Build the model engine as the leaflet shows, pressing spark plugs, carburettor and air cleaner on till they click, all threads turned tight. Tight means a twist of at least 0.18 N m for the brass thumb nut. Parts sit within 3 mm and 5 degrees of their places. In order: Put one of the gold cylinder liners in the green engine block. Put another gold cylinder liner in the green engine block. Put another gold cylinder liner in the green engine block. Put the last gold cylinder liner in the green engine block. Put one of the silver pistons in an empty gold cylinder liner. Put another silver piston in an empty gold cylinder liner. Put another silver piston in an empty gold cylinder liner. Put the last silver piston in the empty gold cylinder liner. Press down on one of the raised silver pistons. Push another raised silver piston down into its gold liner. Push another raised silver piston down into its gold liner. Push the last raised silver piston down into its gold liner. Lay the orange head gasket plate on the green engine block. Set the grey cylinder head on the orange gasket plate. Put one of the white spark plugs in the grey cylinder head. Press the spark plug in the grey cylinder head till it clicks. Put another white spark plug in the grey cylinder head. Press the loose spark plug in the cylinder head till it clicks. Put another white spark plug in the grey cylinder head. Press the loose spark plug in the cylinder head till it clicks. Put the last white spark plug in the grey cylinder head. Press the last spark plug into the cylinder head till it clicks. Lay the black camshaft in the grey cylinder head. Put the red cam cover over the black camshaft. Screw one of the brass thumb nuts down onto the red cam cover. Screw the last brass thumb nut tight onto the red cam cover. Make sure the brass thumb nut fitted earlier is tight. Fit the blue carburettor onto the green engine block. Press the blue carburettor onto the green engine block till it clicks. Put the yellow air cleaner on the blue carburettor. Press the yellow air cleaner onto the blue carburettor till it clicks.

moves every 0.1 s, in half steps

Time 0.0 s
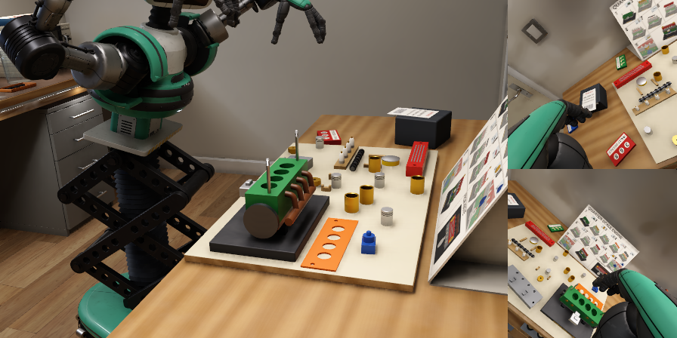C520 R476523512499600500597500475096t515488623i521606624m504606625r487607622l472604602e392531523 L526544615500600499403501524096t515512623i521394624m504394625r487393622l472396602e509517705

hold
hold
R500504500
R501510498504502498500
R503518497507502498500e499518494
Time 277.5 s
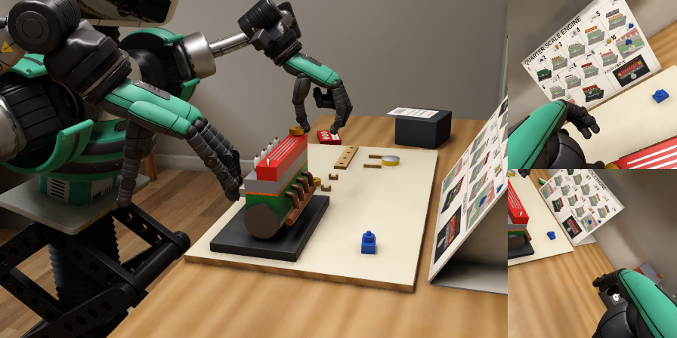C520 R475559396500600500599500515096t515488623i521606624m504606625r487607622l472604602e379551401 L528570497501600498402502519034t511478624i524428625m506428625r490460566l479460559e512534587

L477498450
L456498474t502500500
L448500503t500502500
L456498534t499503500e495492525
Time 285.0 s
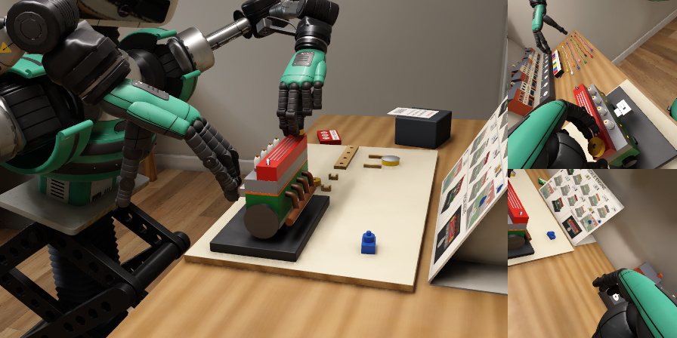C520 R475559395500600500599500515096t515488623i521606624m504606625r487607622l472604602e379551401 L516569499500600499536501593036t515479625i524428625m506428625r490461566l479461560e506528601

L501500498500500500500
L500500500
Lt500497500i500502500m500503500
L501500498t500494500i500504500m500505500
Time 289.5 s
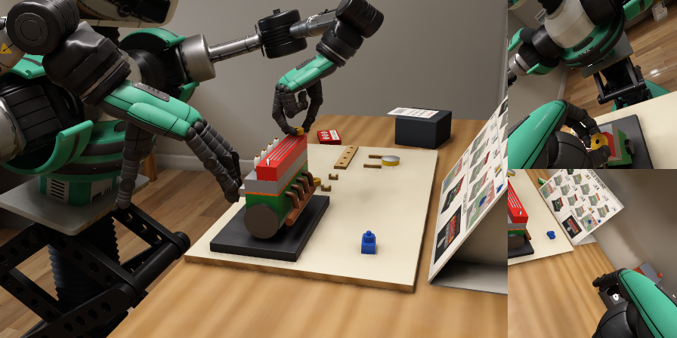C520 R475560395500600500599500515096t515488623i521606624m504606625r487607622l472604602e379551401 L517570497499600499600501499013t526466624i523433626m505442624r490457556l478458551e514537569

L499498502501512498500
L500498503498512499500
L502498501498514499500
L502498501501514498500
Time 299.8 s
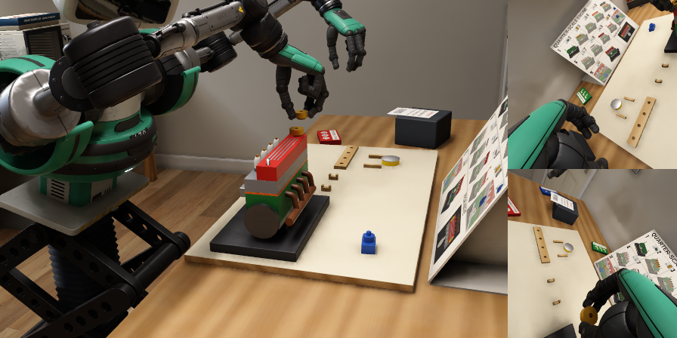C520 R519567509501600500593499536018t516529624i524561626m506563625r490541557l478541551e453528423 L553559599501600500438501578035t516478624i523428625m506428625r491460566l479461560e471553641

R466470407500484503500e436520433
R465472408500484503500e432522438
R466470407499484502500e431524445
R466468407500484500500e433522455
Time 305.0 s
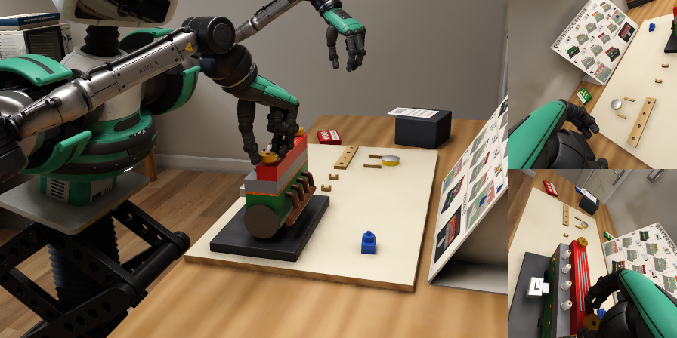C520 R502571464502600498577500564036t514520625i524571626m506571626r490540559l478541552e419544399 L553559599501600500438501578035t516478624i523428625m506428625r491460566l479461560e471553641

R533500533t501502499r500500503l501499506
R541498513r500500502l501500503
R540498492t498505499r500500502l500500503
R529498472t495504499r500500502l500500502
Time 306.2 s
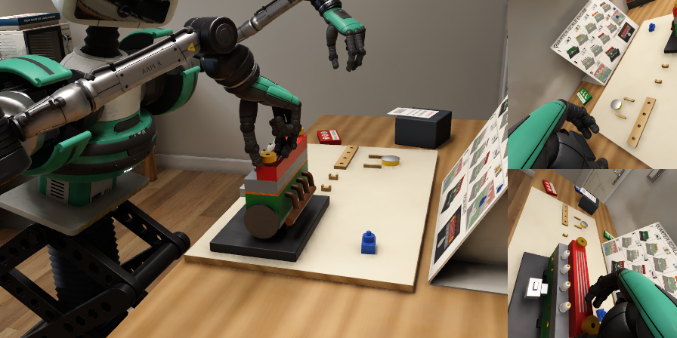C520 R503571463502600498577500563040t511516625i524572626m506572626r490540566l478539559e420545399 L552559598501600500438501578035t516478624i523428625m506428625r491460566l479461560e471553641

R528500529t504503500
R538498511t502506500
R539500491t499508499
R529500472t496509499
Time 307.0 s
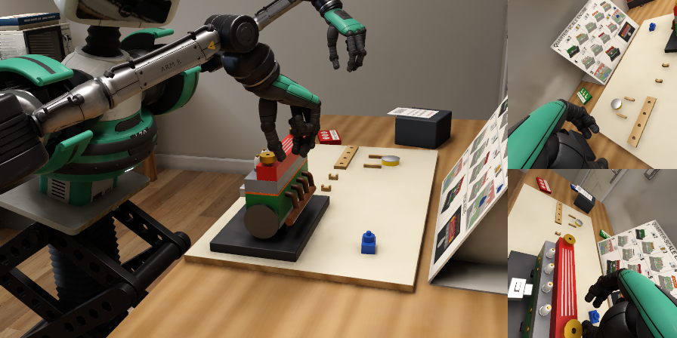C520 R509571461502600498578500563026t512531623i524572626m506572626r490540566l478539559e423544400 L553559599501600500438501578035t516478624i523428625m506428625r490460566l479461560e471553641

R456502505t499489502
R468502526t503490501
R486502538t507494501
R509502539t508499501
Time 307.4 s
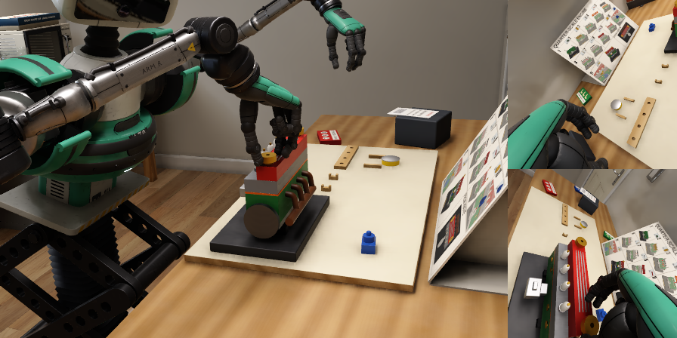C520 R503571464502600498578500563042t509515624i524572626m506572626r490540566l478539559e420544399 L552559598501600500438501578035t516478624i523428625m506428625r491460566l479461560e471553641

R527500530t508504501e535488511
R537500512t505508500
R539500494t501511499
R529500472t497510499
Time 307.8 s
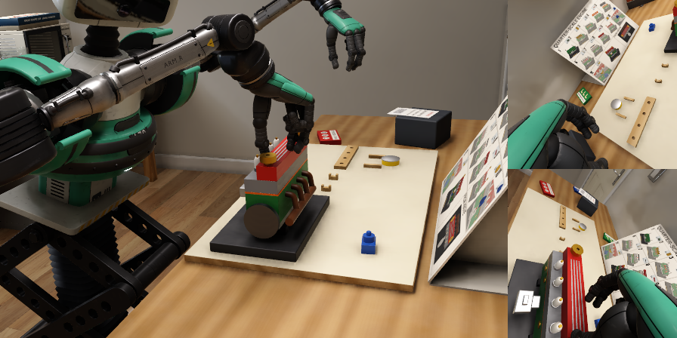C520 R509571468501600498577500563038t523519625i524572626m506572626r490540566l478539559e427543401 L552559599501600500438501578035t516478624i523428625m506428625r491460566l479461560e471553641

R513500459t493507499
R490500455t491501500
R471502463t492496500
R453502479t494491501
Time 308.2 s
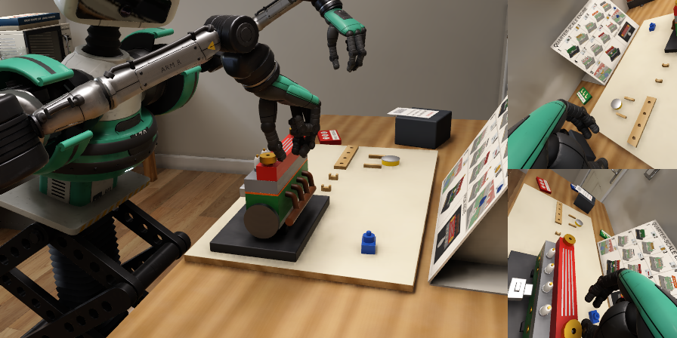C520 R509571461502600498578500563024t513533622i524572626m506572626r490540566l478539559e423544400 L553559599501600500438501578035t516478624i523428625m506428625r491460566l479461560e471553641

R445502494t499488502
R462500499t503488502
Rt505493502
R497500500t503499501
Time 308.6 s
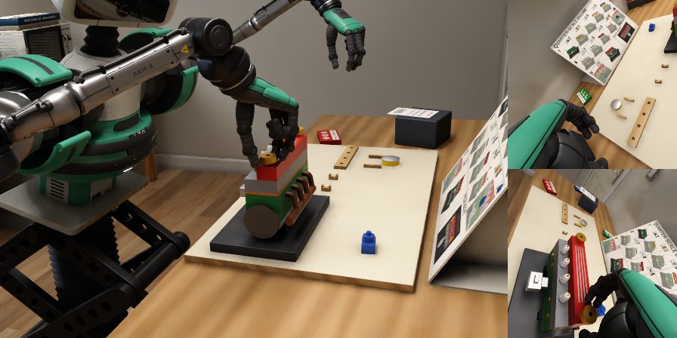C520 R501571460502600498577500563037t512519624i524572626m506572626r490540566l478539559e416545398 L552559599501600500438501578035t516478624i523428625m506428625r491460566l479461560e471553641

R500502500t503502500
R500500503
R503500521
R509502542e528486507
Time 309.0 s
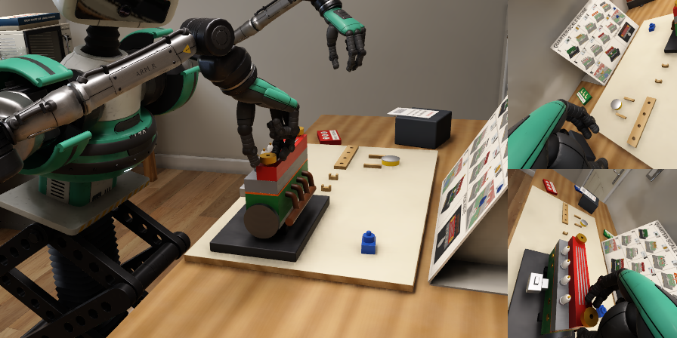C520 R502572462502600498577500563036t515521624i524572626m506572626r490540566l478539559e418545399 L553559599501600500438501578035t516478624i523428625m506428625r490460566l479461560e471553641

R521502544
R530500533
R537500512t499506500
R539500491t497506499
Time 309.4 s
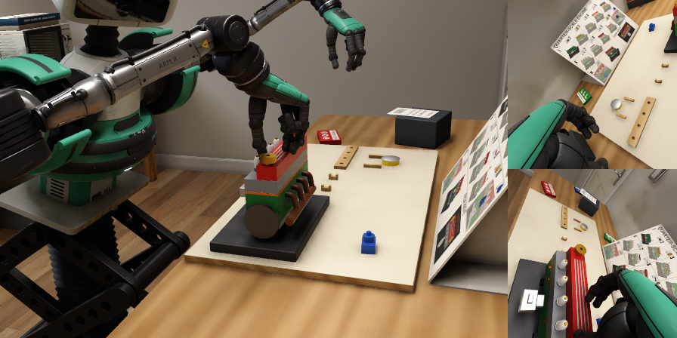C520 R507572469501600498577500563038t519519625i524572626m506572626r490540566l478539559e426543401 L553559599501600500438501578035t516478624i523428625m506428625r491460566l479461560e471553641

R529500472t495506499
R512500461t494502499
R488500459t494498500
R471500466t496495501
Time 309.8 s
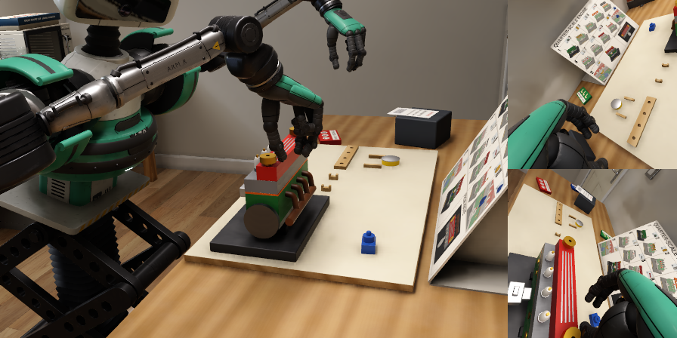C520 R510572463502600498577500563027t514530623i524572626m506572626r490540566l478539559e425544401 L553559599501600500438501578035t516478624i523428625m506428625r491460566l479461560e471553641

R460502485t498491502
R459502505t501490502
R470502524t504491501
R486502538t507496501
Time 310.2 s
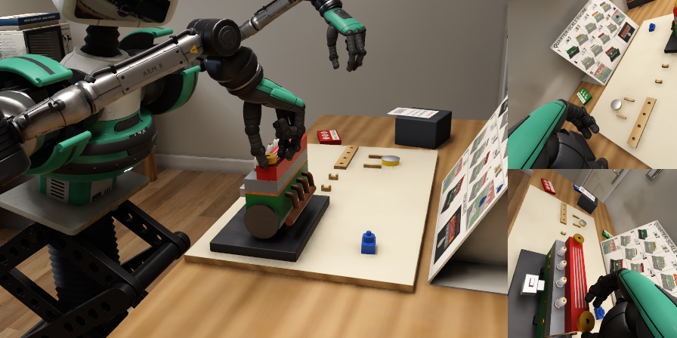C520 R504572461502600498578500563037t508520624i524572626m506572626r490540566l478539559e419545399 L553559598501600500438501578035t516478624i523428625m506428625r491460566l479461560e471553641

R508502540t508500500
R527500533t508505500i500501500e535486511
R540500515t505509500
R544500495t501510499
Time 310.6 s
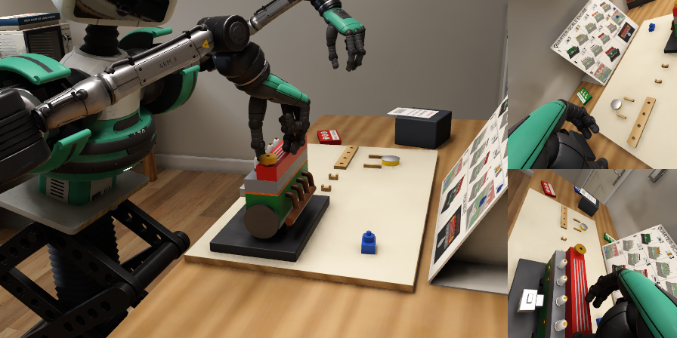C520 R508572469502600498577500563042t520515625i524572625m506572626r490540566l478539559e426543401 L552559599501600500438501578035t516478624i523428625m506428625r491460566l479461560e471553641

R536500470t497509499
R521500450t494505499
R491500448
R462498461t497499500
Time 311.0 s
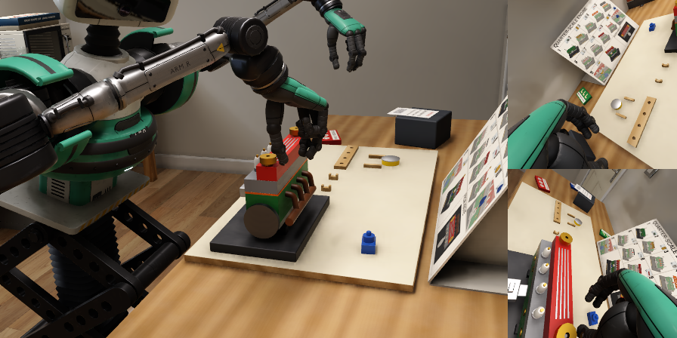C520 R512572460501600498577500563033t516524624i524572625m506572626r490540566l478539559e425544401 L553559599501600500438501578035t516478624i523428625m506428625r491460566l479461560e471553641

R445496488t499498501
R445498509
R467498512t500498500
hold
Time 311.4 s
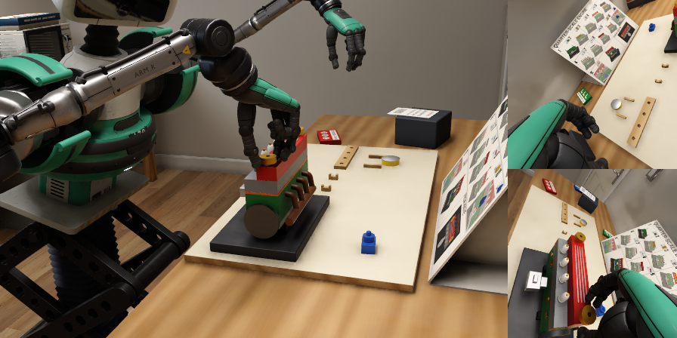C520 R502571460502600498577500563035t515522625i524572625m506572626r490540566l478539559e416545398 L552559599501600500438501578035t516478624i523428625m506428625r490460566l479461560e471553641

R499500502
hold
R500500503
R503502521
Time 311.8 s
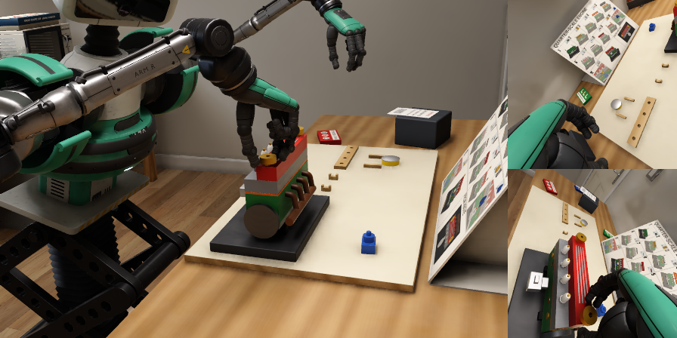C520 R502572460502600498577500563035t515522624i524572625m506572626r490540566l478539559e417545398 L553559599501600500438501578035t516478624i523428625m506428625r491460566l479461560e471553641

R509504542
R519502542e538486511
R531500531
R543500515t499505500
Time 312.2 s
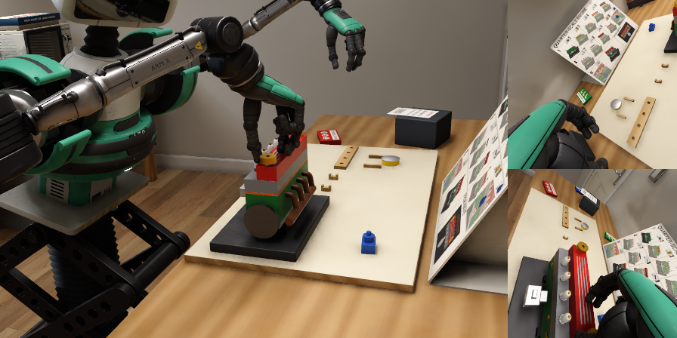C520 R505572468501600498577500563040t518517625i524571625m506572626r490540566l478539559e424543400 L552559599501600500438501578035t516478624i523428625m506428625r491460566l479461560e471553641

R548500496t497507500
R537500468t494505500
R519498449t496502500
R490498450t498500500
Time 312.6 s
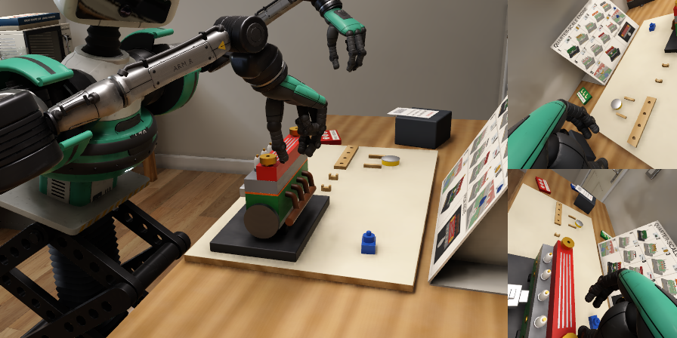C520 R513572463501600498577501563033t514524625i524572625m506572626r490540566l478539559e427544401 L553559599501600500438501578035t516478624i523428625m506428625r491460566l479461560e471553641

R464498459t500498500
R446498486t501498500
R445498509
R466498513t501499500
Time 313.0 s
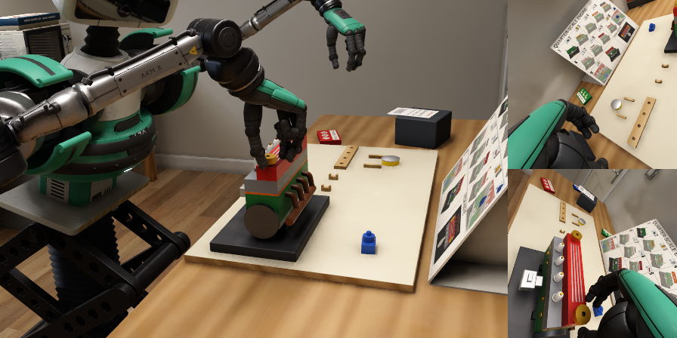C520 R503572459502600498577500563035t515522625i524572625m506572626r490540566l478539559e417546398 L553559599501600500438501578035t516478624i523428625m506428625r490460566l479461560e471553641

hold
hold
hold
Rt500503500i500497500m500497500
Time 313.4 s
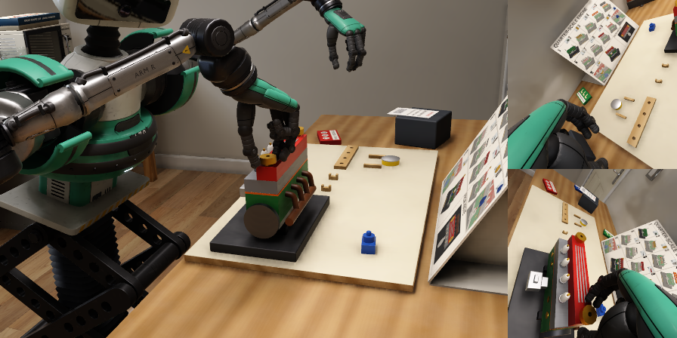C520 R502572460502600498577500563035t515522625i524572625m506572626r490540566l478539559e417546398 L553559599501600500438501578035t516478624i523428625m506428625r491460566l479461560e471553641

Rt500506500i500495500m500494500
Ri500495500
Rt500505500i500495500m500494500
Rt500505500i500495500m500494500
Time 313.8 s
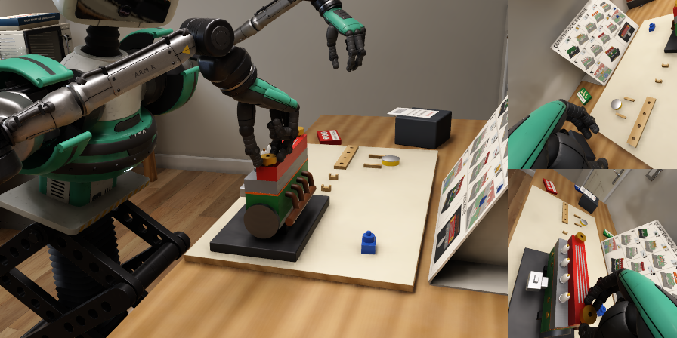C520 R502572460502600498577500563024t515528625i524567625m506566626r490540566l478539559e417546398 L553559599501600500438501578035t516478624i523428625m506428625r491460566l479461560e471553641

Rt500505500i500495500m500494500
R500498500500506500500t500501500i500499500m500499500
R498500499500536500500t501510497i499495498m500495497r500500499l501500499
R498502499501568498500t502521493i498490497m499490495r500500497l501500497
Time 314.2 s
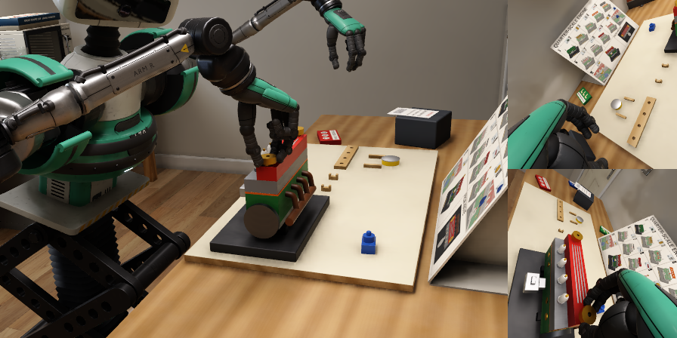C520 R502572460501600497584500554020t515529625i524565626m506564626r490540566l478539559e416545398 L553559599501600500438501578035t516478624i523428625m506428625r491460566l479461560e471553641

R497500500501584498500t503528488i498486495m499486493
R499498502501586498500t503527489r500500497
R502498501501586498500t504527489i498485495m500486494r500500497l501501497
R502498501500586497500
